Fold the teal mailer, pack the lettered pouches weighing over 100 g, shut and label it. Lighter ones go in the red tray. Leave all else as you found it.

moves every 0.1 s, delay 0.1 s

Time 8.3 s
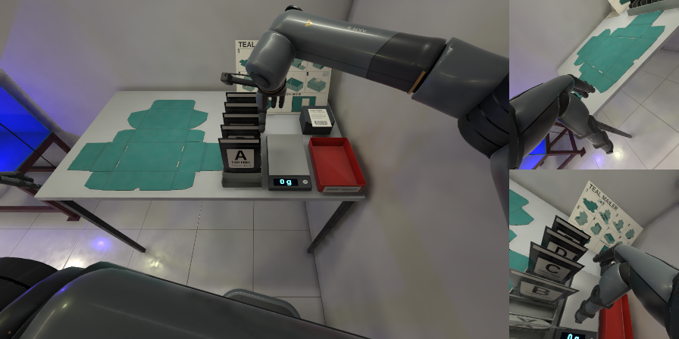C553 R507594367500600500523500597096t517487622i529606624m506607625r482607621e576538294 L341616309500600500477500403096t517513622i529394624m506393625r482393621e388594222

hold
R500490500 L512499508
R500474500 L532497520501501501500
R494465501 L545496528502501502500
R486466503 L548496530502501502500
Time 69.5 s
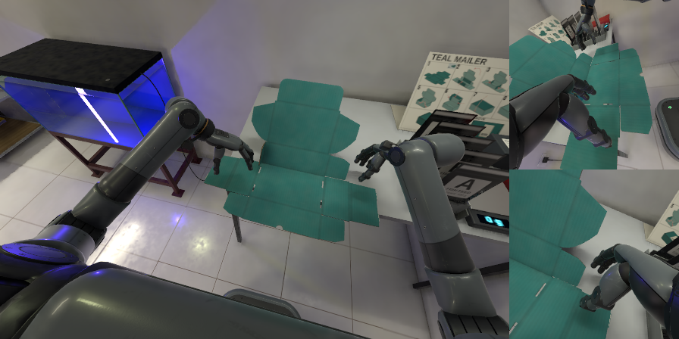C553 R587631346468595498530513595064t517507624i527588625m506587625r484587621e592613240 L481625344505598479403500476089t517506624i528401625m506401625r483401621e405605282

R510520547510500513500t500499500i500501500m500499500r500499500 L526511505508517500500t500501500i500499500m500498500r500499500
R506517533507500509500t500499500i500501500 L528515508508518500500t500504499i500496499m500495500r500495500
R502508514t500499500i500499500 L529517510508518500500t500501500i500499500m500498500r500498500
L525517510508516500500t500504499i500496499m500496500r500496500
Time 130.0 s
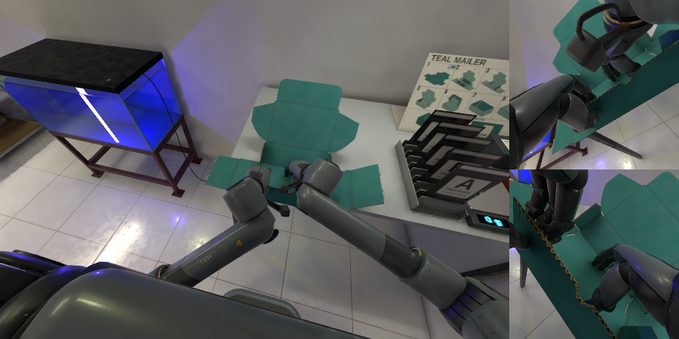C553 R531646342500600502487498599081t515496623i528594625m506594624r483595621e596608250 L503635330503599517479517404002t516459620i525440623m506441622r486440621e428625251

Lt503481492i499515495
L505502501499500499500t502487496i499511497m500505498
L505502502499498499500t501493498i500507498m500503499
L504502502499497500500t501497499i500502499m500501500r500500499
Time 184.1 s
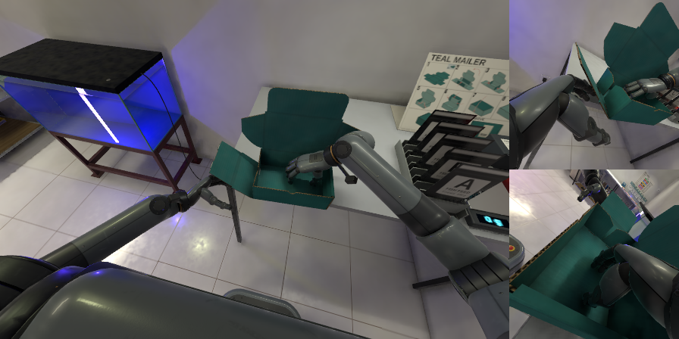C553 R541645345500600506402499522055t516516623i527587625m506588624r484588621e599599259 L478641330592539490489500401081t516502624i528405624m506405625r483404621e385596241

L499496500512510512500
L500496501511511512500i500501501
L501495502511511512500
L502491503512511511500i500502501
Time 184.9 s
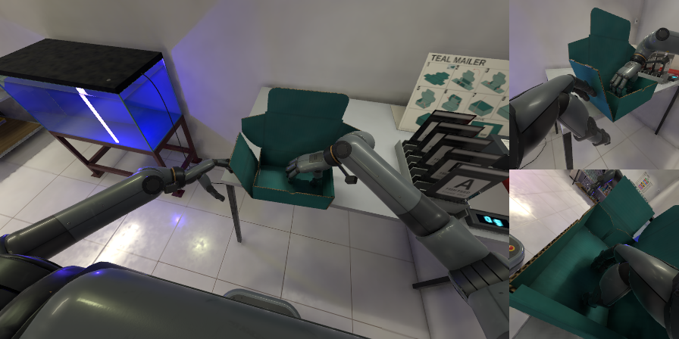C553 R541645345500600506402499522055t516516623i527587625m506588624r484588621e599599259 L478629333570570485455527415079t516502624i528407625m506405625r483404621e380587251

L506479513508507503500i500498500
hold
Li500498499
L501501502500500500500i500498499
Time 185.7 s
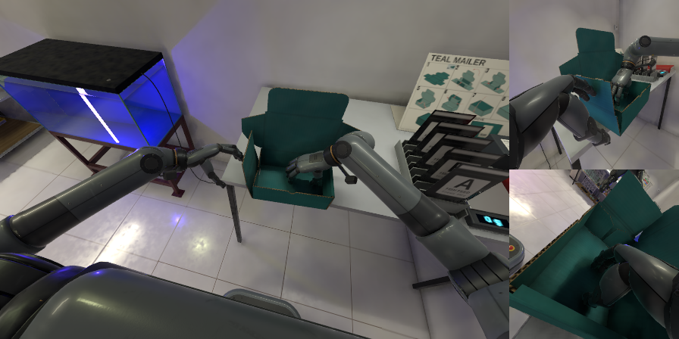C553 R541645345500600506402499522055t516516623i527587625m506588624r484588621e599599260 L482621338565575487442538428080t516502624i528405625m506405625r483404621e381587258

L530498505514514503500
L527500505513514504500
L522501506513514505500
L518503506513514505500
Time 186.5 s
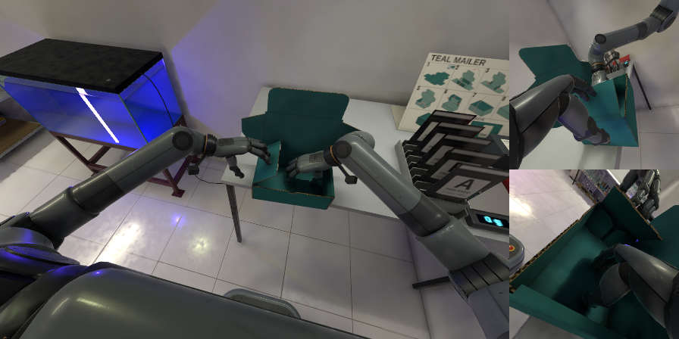C553 R541645345500600506402499522055t516516623i527587625m506588624r484588621e599599259 L498623342549587494415547477077t517499624i528407625m506405625r483405621e392595277

L514510507509514510500t501478500i499514501m500508500r500505500
L512511507508513510500t501474496i499517499m500510499
L510512506507512510500t501483496i499514498m500510499r500505500
L508512505504510509500t499516499i501494499m500500501
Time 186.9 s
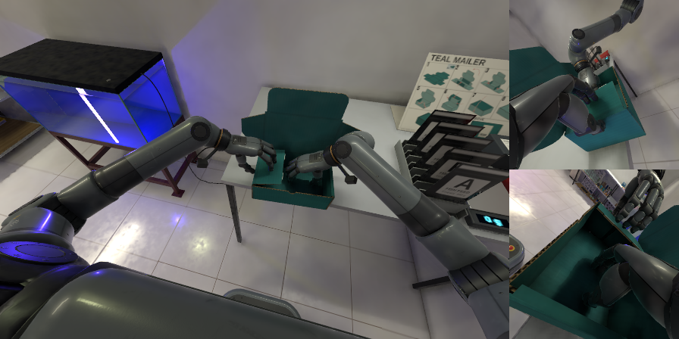C553 R541645345500600506402499522055t516516623i527587625m506588624r484588621e599599259 L502626344538593497407538498046t518479624i527419626m506414624r484410621e398595287

L509513504502508508500t498516500i501494500m500501501r501507500
L508514504501508508500t498519500i501491500m500498500r500503500
L505512504501507507500t499502500i500501500m500503500r500504500
L503511504502505507500t500496500i500503500m500503500
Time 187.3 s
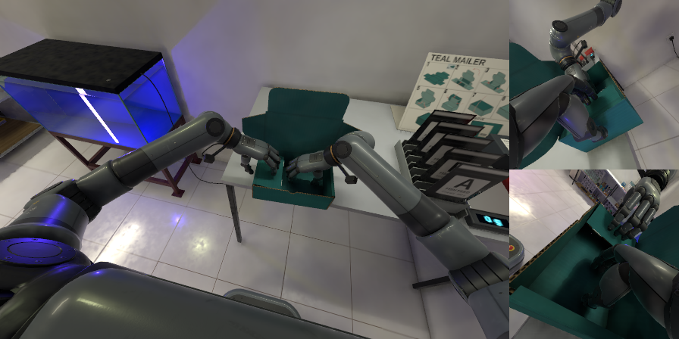C553 R541645345500600506402499522057t516514624i527586625m506588624r484588621e599599259 L504631345524597497404525514061t516493623i527415625m506417624r484416621e404594294

L502511504504503506500t501496500i500503500m500500501r500503500
L501511504506501505500t501494500i500505500m500499500r500504500
L500512504506500505500i500502500m500501500r500505500
L499511504506500505500t500494500i500503500m500503499
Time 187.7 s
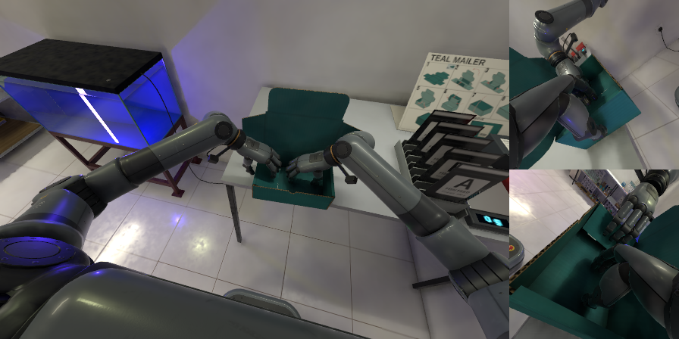C553 R541645345500600506402499522057t516514624i527586625m506588624r484588621e599599259 L504635346517599503403516519053t517487623i527419625m506417625r484420621e406593297

L499509505507500505500t500494500i500504500m500504500r500504500
L499506505510500505500t500495500m500504500r500503500
L499504506513500505500t500496500i500505500m500503500r500503500
L499503506516500504500t500497500i500506500m500503500r500503500
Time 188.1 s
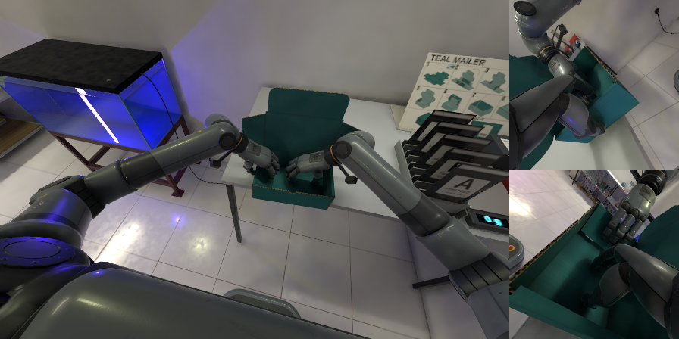C553 R541645345500600506402499522057t516514624i527586625m506588624r484588621e599599259 L504638348510598516402506521044t517481623i527420625m506422624r485425621e406593297

L498502506518499504500t500497500m500503500r500503500
L498502507519499504500t500497500i499506500m500503500r500503500
L498502508519499503500t500497500i499506500m500503500r500503500
L498501508519499503500t500497499i499506499r500503500
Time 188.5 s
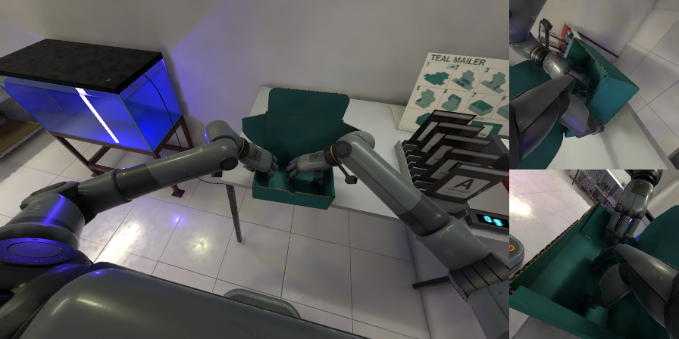C553 R541645345500600506402499522057t516514624i527586625m506588624r484588621e599599259 L503638350505592538402497520038t517478623i526423625m506425624r485428621e403593294

L498501508518500504500t500497499i499506499m500503500r500503500
L499501506512500503500t500497500i499506499r500503500
Lt500497500m500502500
Lt500496500i499507500m500502500
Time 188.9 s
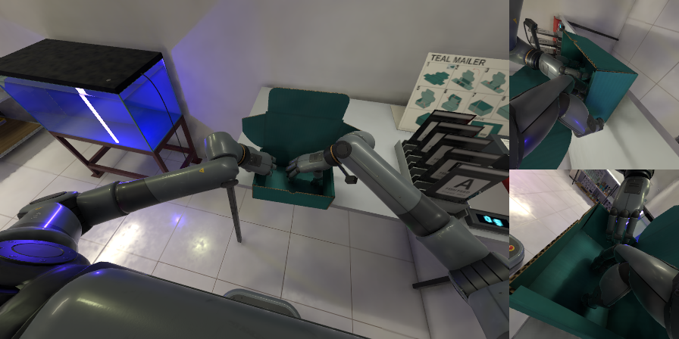C553 R541645345500600506402499522057t516514624i527586625m506588624r484588621e599599260 L501637353501581559402488518031t517474623i526426625m506429624r486432621e401596290

L500502503t500495499i499508499m500503499r500502500
Lt500495499i499509499m500503500r500502500
Lt500494499i499510499m500504500r500503500
Lt500495499i499510498m500503500
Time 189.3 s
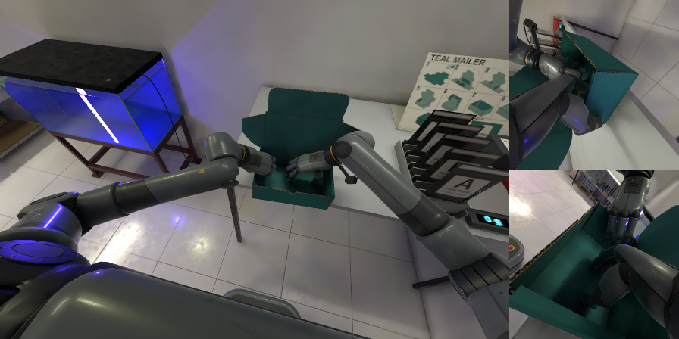C553 R541645345500600506402499522057t516514624i527586625m506588624r484588621e599599259 L502637353501580559402488518023t517469622i526428625m506432624r486435621e401596290

Lt501494499i499511498m500504499r500502500
Lt501493498i499512497m500504499r500502500
Lt501492498r500502500
Lt501491497i499513497m500504499r500502500
Lt501490497i499514497
Lt501489497m500505499
Lt501488496i499515496
hold
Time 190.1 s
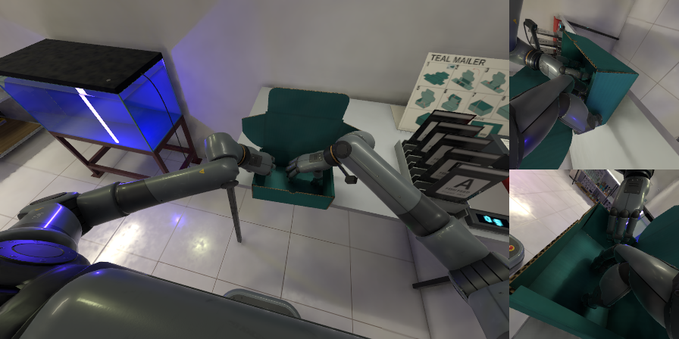C553 R541645345500600506402499522057t516514624i527586625m506588624r484588621e599599259 L502637353501580560402488518017t518466622i526430625m506434624r486439621e401596289

Lt501486495i499516496m500506498
Lt501485495
Lt501484494i499517496
hold
Lt502483493i499518495m500507497
Lt502482493
Lt502481492i498519494
hold
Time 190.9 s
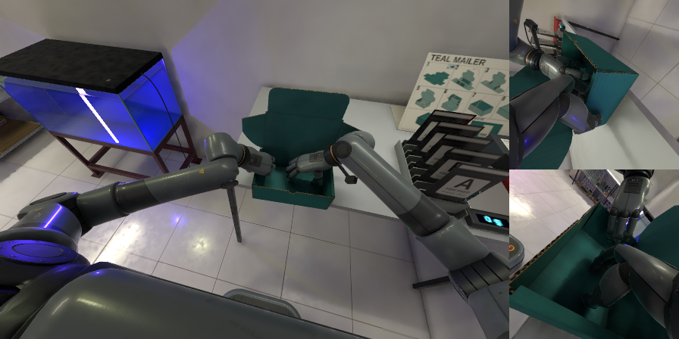C553 R541645345500600506402499522057t516514624i527586625m506588624r484588621e599599259 L502637353501580559402489518016t517465622i526430625m506434624r486439621e401596289

Lt502479491i498520494m500508497
hold
Lt503478491i498521494
Lt503477490i498521493m500508497
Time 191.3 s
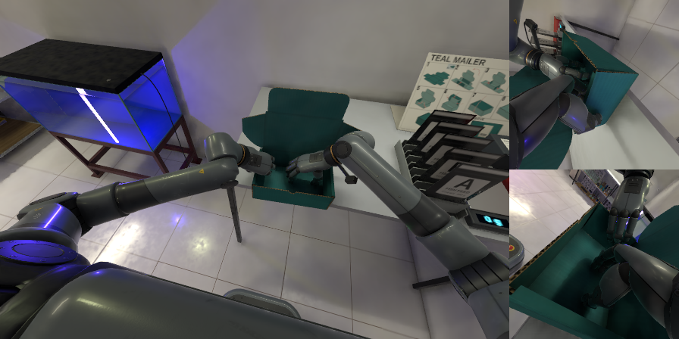C553 R541645345500600506402499522057t516514624i527586625m506588624r484588621e599599259 L502637353501580559402488518015t517465621i525431625m506435624r486439621e401596289

Lt503475489i498522493m500510497r500502500
Lt503474488i498522493m500510497r500503500
Lt504474488
Lt504475488i499516494m500508497r500503500
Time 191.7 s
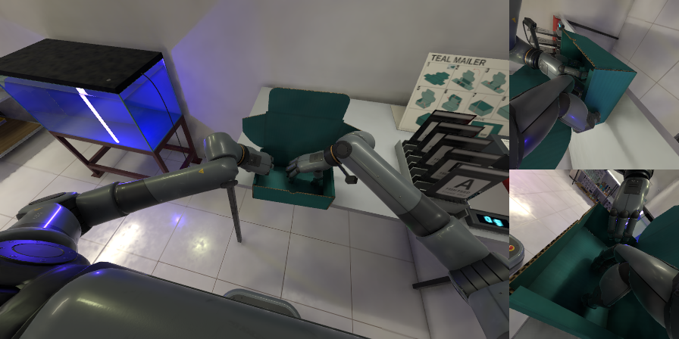C553 R541645345500600506402499522057t516513624i527586625m506588624r484588621e599599259 L501637354501580559402488517004t517460620i525439624m506440623r486441621e401596289

L502501502500500500500t504476488r500505498
Lt504472486i499518493m500509497r500506498
Lt504473486
L502503502t503478490i499514495m500507497r500504498
L502506502t502485494i499510497m500505498r500503499
L502509504501500500500t502489496i500507498m500503499r500502499
L502512507504500500500t502492498i500505499m500502500
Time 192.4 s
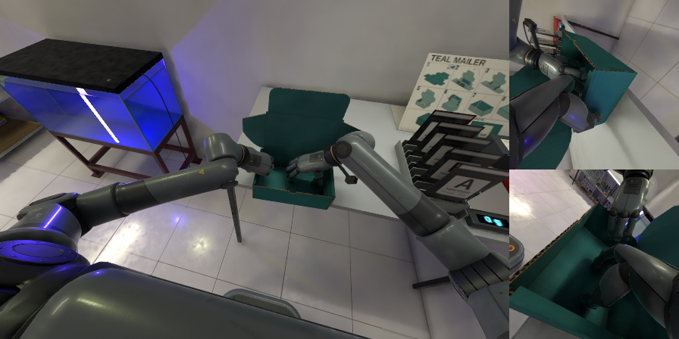C553 R541646345500600506402499522057t516513624i527586625m506588624r484588621e599599260 L502637354501580560402488518004t517462621i525440624m506441623r486442621e401596289

L502514509506500499500t501494498i500503499m500501500r500501500
L502514510506500499500t501494499i500502500
L502512508504499500500t501495499
L502511506502499500500i500501500m500500501
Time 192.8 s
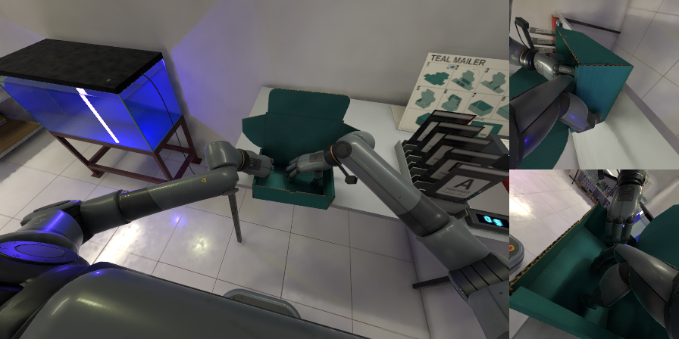C553 R541645345500600506403499522057t516513624i527586625m506588624r484588621e599599260 L502641356503575567402488517006t517463622i525440624m506441624r487443621e402599287

L502511504t501494498i500502499m500501500
L501511503
L501512503t501494499i500502500
L501514503r500501500
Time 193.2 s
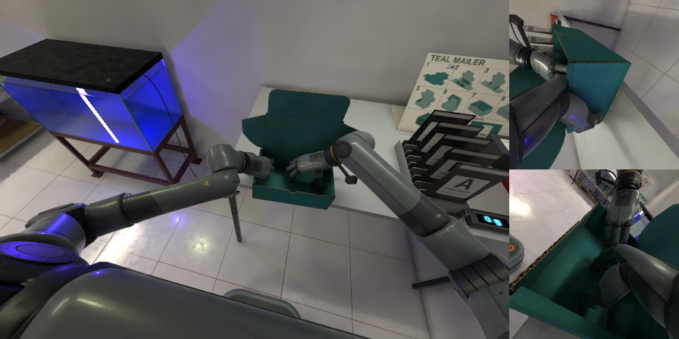C553 R541646345500600506403499522057t516514624i527586625m506588624r484588621e599599260 L502643357502574568402489516006t517464622i525441624m506441624r487443621e403601286

L500516503i500501500
R504516498 L500516504t501494498i500503499
L500516504t501494498r500501500
hold
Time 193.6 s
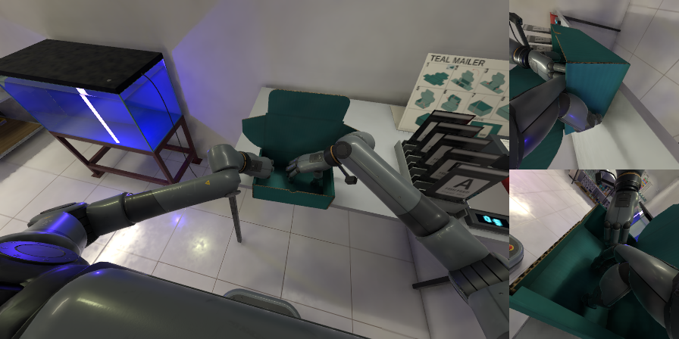C553 R541646346500600506403499522057t516514624i527586625m506588624r484588621e599599260 L503644357502575567402489516007t516465623i524442624m506442624r487444621e404601287

hold
R503508500 L499508506r500501500
R503500502 L500502509502501500500t503484495i499506498m500503499r500502499
R502495508499500499500 L503501515502502500500t504472488i499514494m500506497r500504498
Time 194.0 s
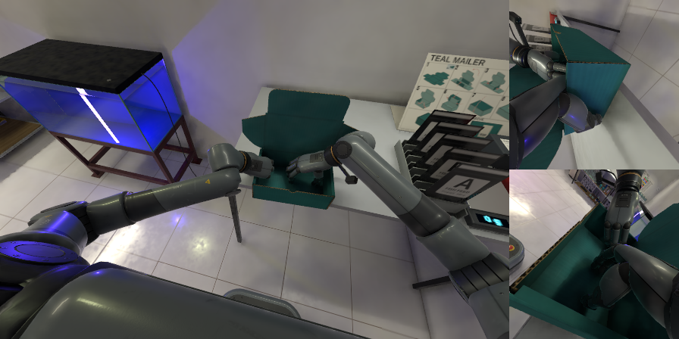C553 R541645345501600505403499523062t516509624i527588625m506588624r484588621e599599259 L502643357502575566402488516007t516465623i524442624m506442624r487445621e403601287

R502492514500501499500t500497500i500500499 L505501518502502500500t505466483i498519491m500509496r500506497
R502494518500502500500i500501500 L506501518502502500500i498520491
R502498520500502500500i500501500 L506501518501502499500t505466483m500510496
R502500521500502500500 L506501519501502499500
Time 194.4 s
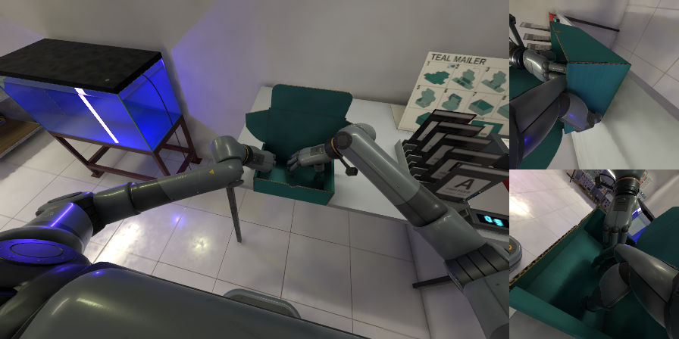C553 R542643350501600505403500525065t516506624i527588625m506588624r484588621e598597263 L505643364504575566403488519004t516463622i524443624m506443623r487445621e406599291

R502501521500502500500 L506501519m500509496
R503501520500502500500 L507501518502502500500
R503501519501503500500 L507501518
R503507515 L507501518501502500500
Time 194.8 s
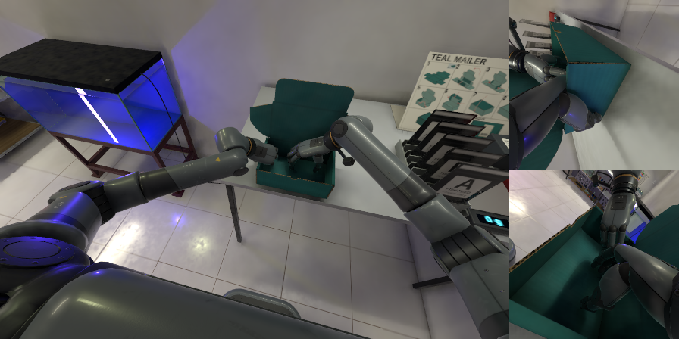C553 R543643358501600504404500527066t516506624i527588625m506588624r484588621e593595269 L507643370505575566403488521004t516463623i524443624m506443624r487445621e409597296

R502512510 L507501517
R501509505 L504500511
hold
L500500501
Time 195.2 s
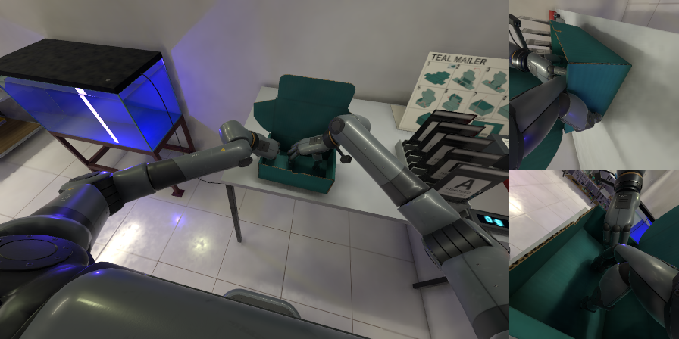C553 R544646363501600505404499529065t516506624i527587625m506588624r484588621e590594272 L510643377507575566404488523004t516463623i524443624m506443624r487444621e413595301

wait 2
Rt501500500
R500506499i500502500
R501508499
R501510499
R501511499
R501512499
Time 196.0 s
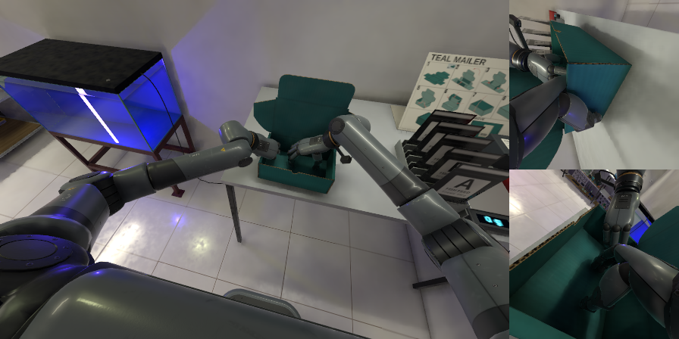C553 R544646364500600506404499529066t517505624i527587625m506588624r484588621e590594272 L510643377507575566404488523004t516463623i524443624m506443624r487444621e414595301

R501513499t501501499
Ri500503500
hold
R501513499499501498500
Ri500503500
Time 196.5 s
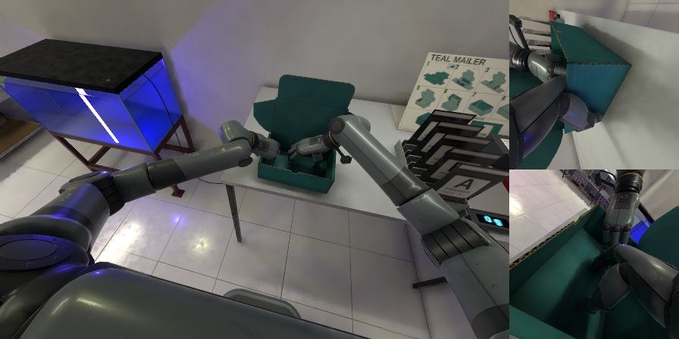C553 R544646364500600505404498529066t517505623i527587624m506588624r484588621e590594273 L510643377507575566404488523004t516463623i524443624m506443624r487444621e414595301

Rt501502501i500503500
Lt502482493i499511496m500505498r500503499
Ri500504500 Lt501500500i500501500m500501500r500501500
Lt500501500i500499500m500499500r500499500
Ri500504501 Lt500501500i500499500m500498500r500498500
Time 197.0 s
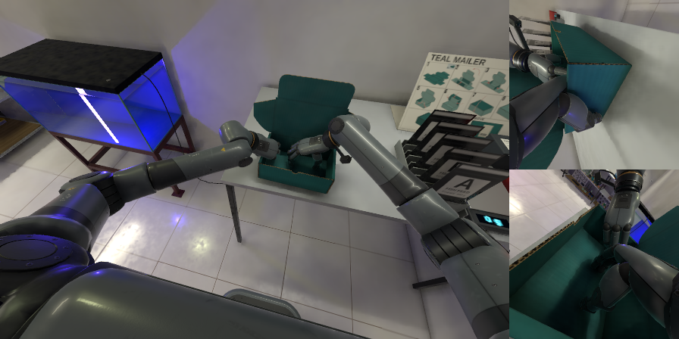C553 R544646364500600505404499529066t517505623i527587624m506588624r484588621e590594273 L510643377507575566404488524006t517465623i525442624m506442624r487444621e414595301

L500501502501500500500t499501499i500498499m500498499r500497500
Rt501502501 Lt500502500i500498500m500497500r500497500
Ri500505500 Lt500507500i501493500m500494500r499492500
Lt500508501
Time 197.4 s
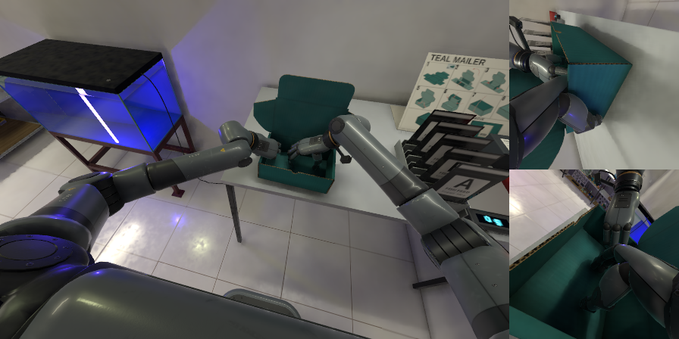C553 R544646364500600506404498529065t517505624i527587625m506588624r484588621e590594273 L510643377508574567404488524010t516467623i525440624m506440624r486441621e413595301

Lt501507500i500496500
Lt501505500m500498500
Rt501502500 L500499499497500499500t501505500i500497501m500496501r500497500
L498491495493500498500t500504500r500497500
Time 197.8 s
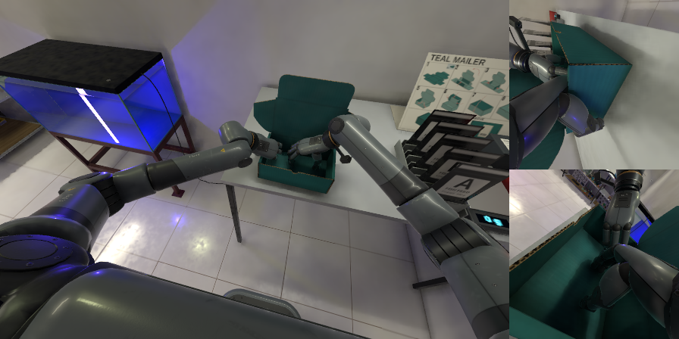C553 R544646364501600505404499529065t517506624i527587625m506588624r484588621e590594273 L510643377507574567404488524025t517476623i525434624m506434624r486434621e413595301

L497485493490500497500t500506500i500495500m500495500r500495500
Rt501502499i501506499 L498483493488500497500t500501500
L498482495488500497500t500502500i500495500m500495500r500495500
L499482498488500498500
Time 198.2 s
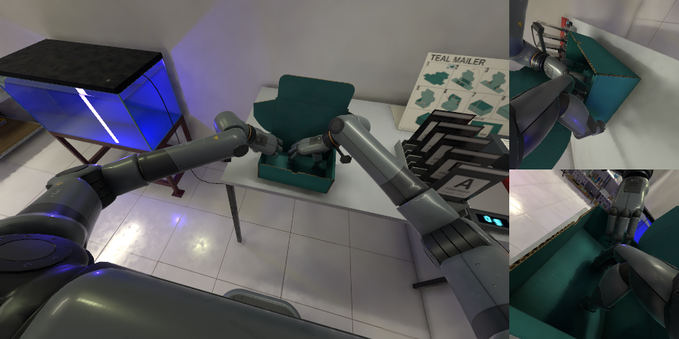C553 R544646364501600505404499529065t517506623i527588624m506588624r484588621e590594273 L509636373511583555403496525035t517480623i526429625m506429624r485429621e411591303

Ri500505500 L499482501488500500500t500503500i500495500m500495500r500495500
L500480502488500502500
Rt502502501 L500479503488500503500t500504500i500496500m500495500r500495500
Ri500505501 L501481503488500503500t500504500i500496500m500496500
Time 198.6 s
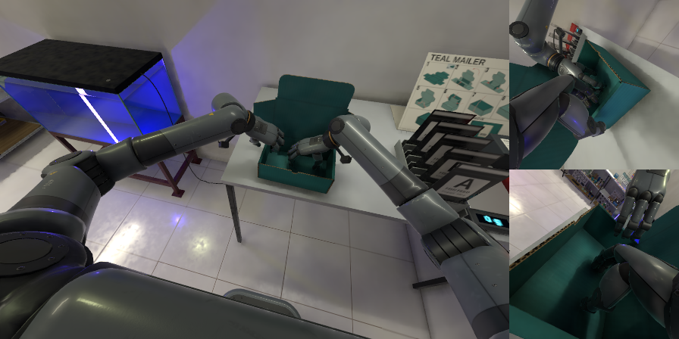C553 R544646364500600506404499529066t517506623i527588624m506588624r484588621e590594273 L509627371510591541403500525042t517482623i526424625m506424624r485424621e411585307

R500513499 L500484503488498502500t500505500i500496500m500496500r500496500
L500486502488496501500
Rt502501500 L498490502487492500500i500498500m500498500r500498500
L495493502487488499500
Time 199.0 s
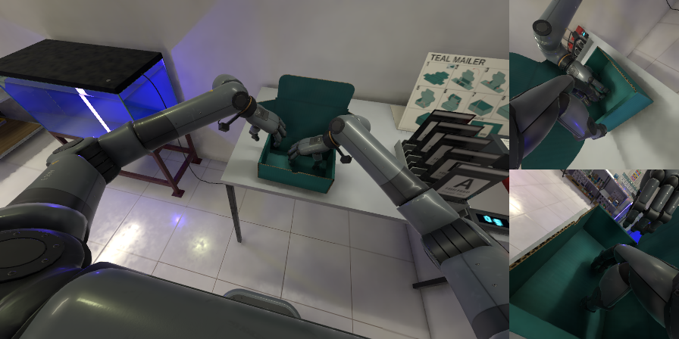C553 R544646364500600506404499529065t517506624i527588625m506588624r484588621e590594273 L508620371507597524402502521051t517487623i527420625m506419624r484419621e414580311

L492493502488486498500t500501500i500499500m500499500r500499500
L490494502488485498500r500499500
L488495501487485498500t500501500i500499500m500499500r500499500
L486496502487486498500
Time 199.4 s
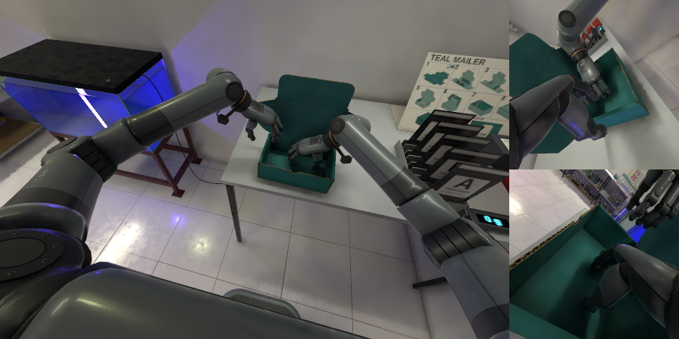C553 R544646364500600506404498529065t517506623i527587625m506588624r484588621e590594273 L505617370506600508400506499053t517488623i527419625m506418624r484418621e413579311

L484497502488486498500t500501500i500499500m500499500r500499500
L483497502488485498500
Ri501505499 L483497502487485499500t500501500i500499500m500499500r500499500
L483498503487485499500
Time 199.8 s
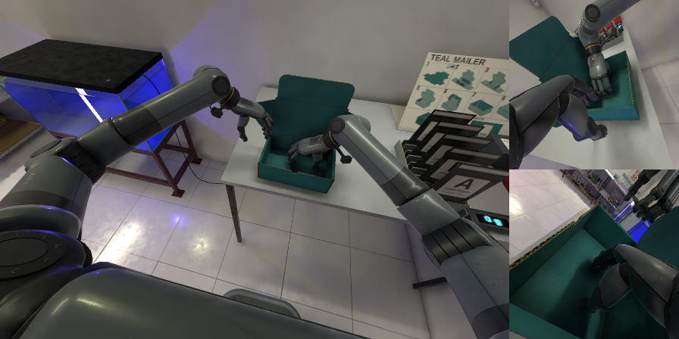C553 R544646364500600506404498529065t517506623i527587625m506588624r484588621e590594273 L498615369509599491403507476055t517489623i527418625m506417624r484417621e409578309

Rt501501501 L483498504488486498500t500501500i500499500m500499500r500499500
L484498505488486498500
L485498506488485497500
Ri501506500 L487498506489485495500
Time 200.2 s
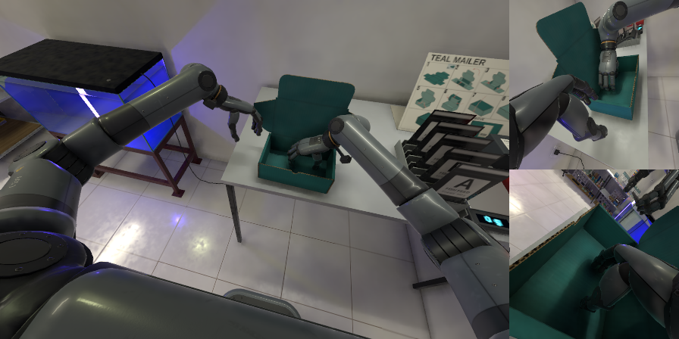C553 R544646364501600505404499529065t517506624i527587624m506588624r484588621e590594273 L491613370515596476411503455057t517490623i527417625m506417624r484417621e405577306

L487498507490486493500
L486499509491486492500
L486499511491485491500
Rt502500500 L486499513491485491500
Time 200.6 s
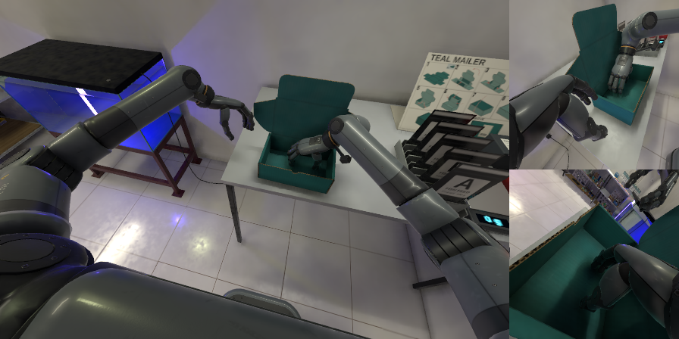C553 R544646364501600505404499529065t517506624i527587624m506588624r484588621e590594273 L486611372532589468423504436057t517490623i527417625m506416624r484417621e400577302

L487499514492486491500
L489499515492486491500
L490500517492485491500e495501495
Ri501506501 L492501518491485490500e497502496
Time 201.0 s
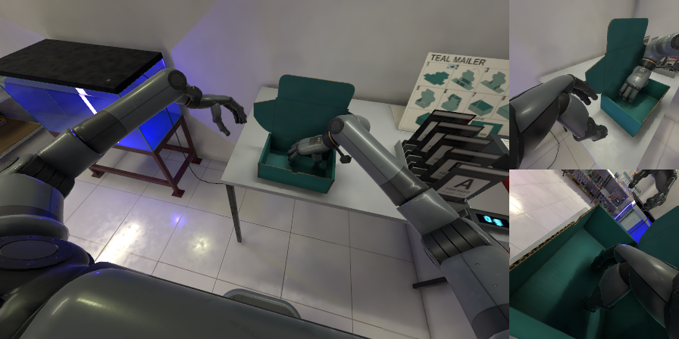C553 R544646364501600505404499529065t517506624i527587624m506588624r484588621e590594273 L481609377551579466439505421057t517490623i527417625m506416624r484417621e397579299

L495502518492486491500
L500502518493487492500
L504502524496488494500
Rt501500499 L510503533500490496500
